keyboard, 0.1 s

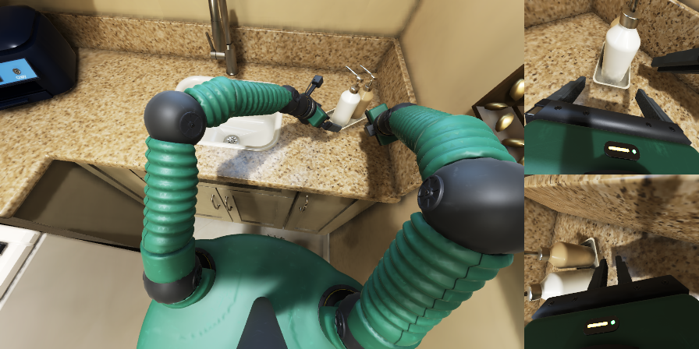R 382 549 467, 24 79 57, 43 44 -79, 19. L 237 552 521, 67 64 37, 48 0 -88, 110. Base. Camera 611, 0 89 46, 100 0 0

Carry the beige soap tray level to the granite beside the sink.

L> d10 f3 w5 l1
